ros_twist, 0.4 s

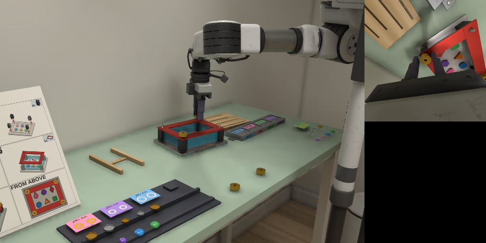R 672 80 74, 1 0 -100, -86 51 -1, 32. Base. Camera -189 1127 499, 63 -71 -32, -74 -67 3

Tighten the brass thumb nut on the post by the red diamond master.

twist: {linear: {x: 0.001, y: 0.000, z: 0.001}, angular: {x: -0.03, y: 0.01, z: 2.03}}
gripper: {position: 0.018}
cmd_vel: {linear: {x: 0.000, y: 0.000}, angular: {z: 0.000}}
